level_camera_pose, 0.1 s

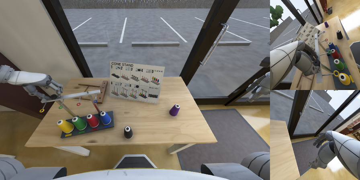R 493 296 241, 0 100 -1, 76 0 65, 60, tips 12 12 134, 26 89 136, 7 89 135, -11 43 71. L -405 348 274, 0 100 0, -86 0 -50, 30, tips 15 -27 134, 25 -73 135, 7 -73 135, -11 -43 71. Base. Camera 637, 0 74 67, 100 0 0
R623574310500600499576500565060t500500500i500500500m500500500r500500500 L399587319500600500414500450030t500500500i500500500m500500500r500500500 B500500500

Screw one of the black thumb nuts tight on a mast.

R623574310500600499576500565061t500501500 L399587318500600500413500450027t501498500i500502500m500502500r500500499
